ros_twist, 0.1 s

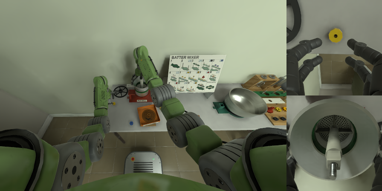R 654 12 224, -1 0 -100, -1 100 0, 126, tips 19 -78 144, 18 78 143, -18 78 143, -18 -77 144. L 576 298 62, 0 0 -100, -100 -1 0, 43, tips 19 30 147, 18 -29 147, -18 -30 147, -18 30 147. Base. Head 0 55. Camera 109 1 809, 57 0 -82, 0 -100 0

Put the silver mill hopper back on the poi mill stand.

right_twist: {linear: {x: 0.001, y: -0.001, z: -0.017}, angular: {x: 0.00, y: 0.00, z: 0.00}}
right_gripper: {position: 0.125}
right_thumb: {thumb_x: 0.000, thumb_y: 0.000, thumb_z: 0.000}
right_index: {index_x: 0.000, index_y: 0.000, index_z: 0.000}
right_middle: {middle_x: 0.000, middle_y: 0.000, middle_z: 0.000}
right_ring: {ring_x: 0.000, ring_y: 0.000, ring_z: 0.000}
left_twist: {linear: {x: 0.000, y: 0.000, z: 0.000}, angular: {x: 0.00, y: 0.00, z: 0.00}}
left_gripper: {position: 0.043}
left_thumb: {thumb_x: 0.000, thumb_y: 0.000, thumb_z: 0.000}
left_index: {index_x: 0.000, index_y: 0.000, index_z: 0.000}
left_middle: {middle_x: 0.000, middle_y: 0.000, middle_z: 0.000}
left_ring: {ring_x: 0.000, ring_y: 0.000, ring_z: 0.000}
cmd_vel: {linear: {x: 0.000, y: 0.000}, angular: {z: 0.00}}
head: {pan: 0.00, tilt: 0.00}
